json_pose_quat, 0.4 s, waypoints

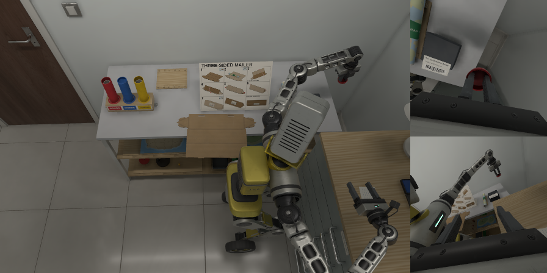R 339 -123 374, -10 97 -21, 97 4 -24, 80. L 509 541 239, 13 6 -99, 97 19 14, 21. Base. Camera -298 -507 1508, 2 49 -87, 100 -4 0
{"right": {"position": [0.339, -0.123, 0.374], "rotation": [0.514, -0.588, -0.508, -0.363], "gripper": 0.080}, "left": {"position": [0.509, 0.541, 0.239], "rotation": [0.032, 0.634, 0.770, 0.064], "gripper": 0.021}, "base": [0.000, 0.000, 0.000]}

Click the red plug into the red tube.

{"right": {"rotation": [0.515, -0.587, -0.508, -0.364]}, "left": {"position": [0.513, 0.460, 0.297], "rotation": [0.041, 0.633, 0.769, 0.084], "gripper": 0.024}}
